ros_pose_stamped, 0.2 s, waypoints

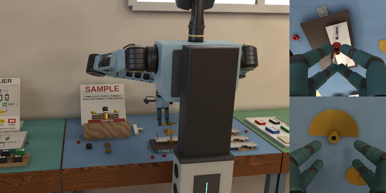R 580 -173 49, 2 9 -100, -97 25 0, 51, tips 19 -33 131, 19 33 131, -19 33 131, -19 -34 131. L 260 65 122, -2 -8 -100, 97 -25 0, 10, tips 18 11 130, 19 -15 131, -19 -6 129, -19 6 129. Base. Camera -1211 458 666, 95 -19 -26, -19 -98 2
right_pose: {position: {x: 0.5804, y: -0.1728, z: 0.0490}, orientation: {x: -0.610, y: 0.791, z: 0.028, w: 0.034}}
right_gripper: {position: 0.0506}
right_thumb: {thumb_x: 0.0186, thumb_y: -0.0334, thumb_z: 0.1312}
right_index: {index_x: 0.0186, index_y: 0.0334, index_z: 0.1309}
right_middle: {middle_x: -0.0186, middle_y: 0.0335, middle_z: 0.1312}
right_ring: {ring_x: -0.0186, ring_y: -0.0336, ring_z: 0.1311}
left_pose: {position: {x: 0.2604, y: 0.0647, z: 0.1217}, orientation: {x: 0.791, y: 0.610, z: -0.033, w: 0.026}}
left_gripper: {position: 0.0097}
left_thumb: {thumb_x: 0.0184, thumb_y: 0.0111, thumb_z: 0.1305}
left_index: {index_x: 0.0186, index_y: -0.0149, index_z: 0.1306}
left_middle: {middle_x: -0.0186, middle_y: -0.0061, middle_z: 0.1286}
left_ring: {ring_x: -0.0186, ring_y: 0.0058, ring_z: 0.1287}
base: {forward: 0.0000, left: 0.0000, turn_left: 0.000}

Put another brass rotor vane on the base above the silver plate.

right_pose: {position: {x: 0.5812, y: -0.1738, z: 0.0475}, orientation: {x: -0.611, y: 0.791, z: 0.024, w: 0.035}}
right_gripper: {position: 0.0508}
right_thumb: {thumb_x: 0.0186, thumb_y: -0.0341, thumb_z: 0.1311}
right_index: {index_x: 0.0186, index_y: 0.0341, index_z: 0.1309}
right_middle: {middle_x: -0.0186, middle_y: 0.0344, middle_z: 0.1312}
right_ring: {ring_x: -0.0186, ring_y: -0.0345, ring_z: 0.1310}
left_pose: {position: {x: 0.2589, y: 0.0636, z: 0.1211}, orientation: {x: 0.791, y: 0.610, z: -0.035, w: 0.028}}
left_gripper: {position: 0.0000}
left_thumb: {thumb_x: 0.0185, thumb_y: 0.0037, thumb_z: 0.1276}
left_index: {index_x: 0.0186, index_y: -0.0030, index_z: 0.1259}
left_middle: {middle_x: -0.0186, middle_y: 0.0008, middle_z: 0.1252}
left_ring: {ring_x: -0.0186, ring_y: -0.0010, ring_z: 0.1259}
base: {forward: 0.0006, left: 0.0003, turn_left: 0.000}
